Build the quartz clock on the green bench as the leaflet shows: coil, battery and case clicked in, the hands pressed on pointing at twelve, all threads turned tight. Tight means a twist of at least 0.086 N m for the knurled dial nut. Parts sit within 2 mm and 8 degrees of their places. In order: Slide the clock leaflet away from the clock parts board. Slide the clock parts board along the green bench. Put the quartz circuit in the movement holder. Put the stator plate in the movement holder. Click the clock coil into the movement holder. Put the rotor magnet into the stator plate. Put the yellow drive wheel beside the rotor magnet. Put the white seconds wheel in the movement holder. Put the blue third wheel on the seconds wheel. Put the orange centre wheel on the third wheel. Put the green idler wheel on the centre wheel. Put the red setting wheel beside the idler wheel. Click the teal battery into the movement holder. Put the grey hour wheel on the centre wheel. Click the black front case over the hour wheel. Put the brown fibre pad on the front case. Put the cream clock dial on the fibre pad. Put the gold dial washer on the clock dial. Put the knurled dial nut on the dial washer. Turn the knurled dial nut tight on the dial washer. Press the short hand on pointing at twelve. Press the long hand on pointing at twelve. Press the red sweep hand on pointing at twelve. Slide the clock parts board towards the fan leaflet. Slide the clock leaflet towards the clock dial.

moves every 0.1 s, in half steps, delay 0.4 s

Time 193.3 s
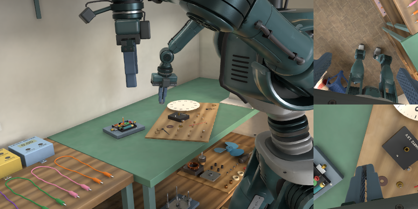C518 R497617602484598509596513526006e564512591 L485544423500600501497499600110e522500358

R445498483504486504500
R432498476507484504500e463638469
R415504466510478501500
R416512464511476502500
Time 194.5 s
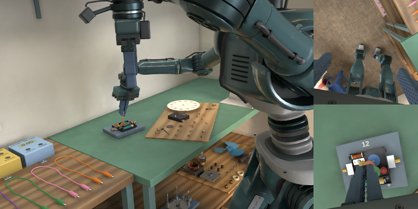C518 R456623586473595514576512564006e545571584 L485544423500600501497499600110e522500358

R500502500
R500504500
R500506500
R500506500
R500506500
R500504500
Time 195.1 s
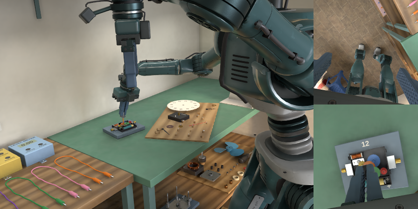C518 R455623586473595514576511564006e545571584 L485544423500600501497499600110e522500358

R500502500
hold
R499504501
hold
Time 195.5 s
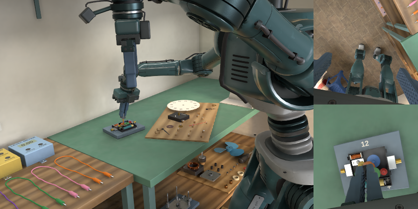C518 R456625586474595514576511564006e545572583 L485544423500600501497499600110e522500358

R499504501
R497504500
R497504500497500494500
R499506501492500488500
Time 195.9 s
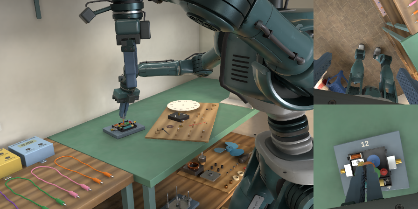C518 R455625586473595514576512564006e545572583 L485544423500600501497499600110e522500358

R499506501488500481500
R500508500485498472500
R501508499483498471500
R499506499483500474500
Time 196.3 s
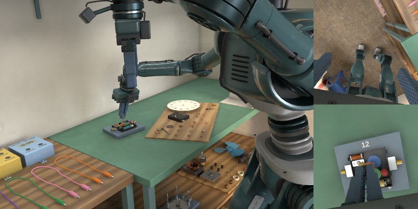C518 R455625586475596514576511564006e544572583 L486544423500600501497499600110e522500358

R499500499491500483500
hold
hold
R501500501
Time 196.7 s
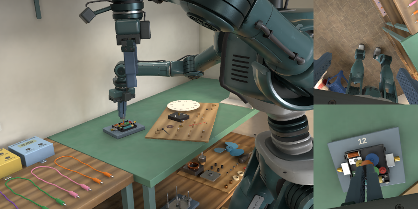C518 R455626586490599504577505564006e534572578 L485544423500600501497499600110e522500358

hold
hold
hold
hold
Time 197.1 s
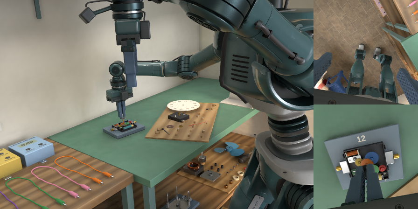C518 R455626586499600499577501564006e529572576 L485544423500600501497499600110e522500358

hold
R500502500
R500506500
R500510500
R500512500
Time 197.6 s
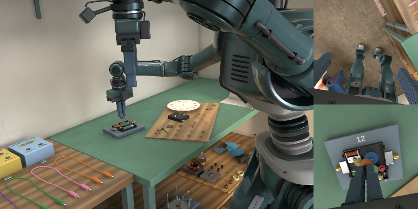C518 R455626586499600499577501564006e530572576 L485544423500600501497499600110e522500358

R500512500
R500510500
R500510500
R500510500
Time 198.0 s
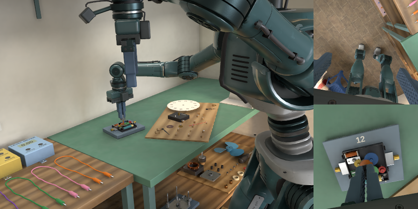C518 R455628586499600499577501564006e529572576 L485544423500600501497499600110e522500358

R499510499
R499506499
R500504500
hold
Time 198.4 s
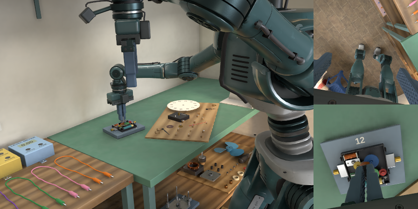C518 R455630586499600499577501564006e529573575 L485544423500600501497499600110e522500358

hold
R500500500
hold
hold
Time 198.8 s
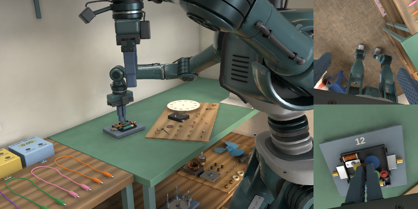C518 R455631586499600499577501564006e529573575 L485544423500600501497499600110e522500358

R500500500499500499510
R500500500499500499504
hold
hold
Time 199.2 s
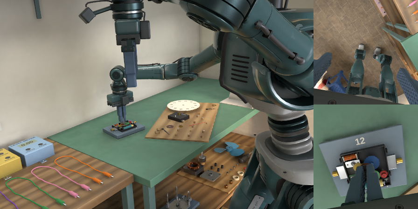C518 R455631586499600499577501564006e529573575 L485544423500600501497499600110e522500358

hold
hold
R500484500
R503466500500498500540
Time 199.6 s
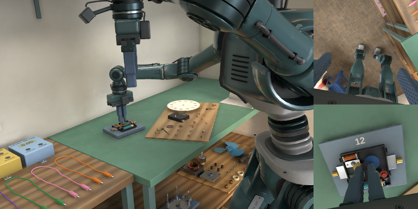C518 R455631586500600498577501564009e529573574 L485544423500600501497499600110e522500358

R510450504501486501540
R527446509500472500540
R560460523500454500540
R589478533500440500540
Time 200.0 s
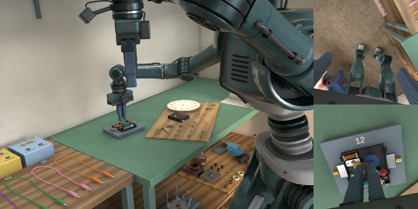C518 R455629586500600498577501564009e529573575 L485544423500600501497499600110e522500358

R604492538499434499540
R606498538499430499540e603408559
R605500536500432500539e590360552
R602498534499436499500e562328533
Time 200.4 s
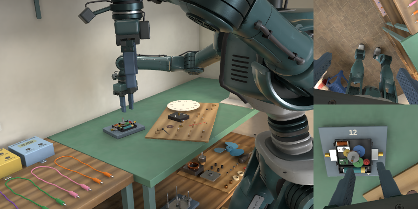C518 R464619590499600499558501582042e537569582 L485544423500600501497499600110e522500358

R601500532497434500500e529320504
R608500539497430500500e521342486
R611504542500430500500e525394482
R604514538500434500500e528436485
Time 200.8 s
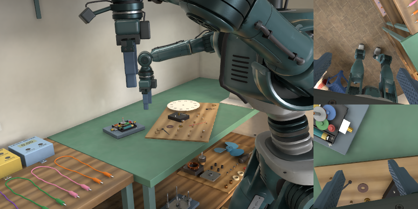C518 R487619598499600499510501599078e558549594 L485544423500600501497499600110e522500358

R582532529500442500500
R550548519500450500500
R524552509500462500500
R510542504501478499500
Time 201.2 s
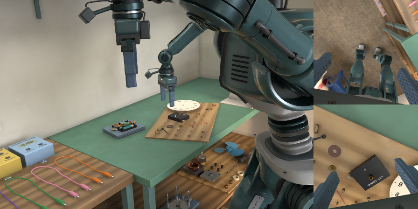C518 R507620604500600499465501594094e564517593 L485544423500600501497499600110e522500358

R501526501501490499500
hold
hold
hold
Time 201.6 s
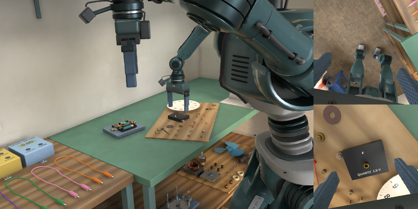C518 R520630609499600498432501573094e567517593 L485544423500600501497499600110e522500358

R499514499
R499526499
R497528497
R497522497
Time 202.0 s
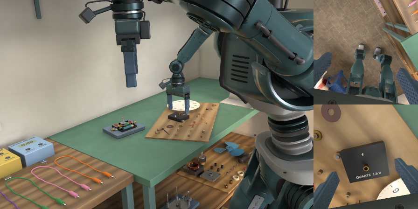C518 R520632609500600499430501572094e566520594 L485544423500600501497499600110e522500358

R499518499
R499512499
R500508500
hold
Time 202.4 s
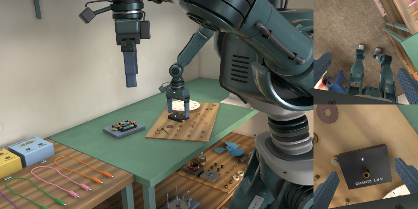C518 R519636608500600499430501572094e565523594 L485544423500600501497499600110e522500358

R500502500
R500500500500500500492
hold
R500500500500500500492
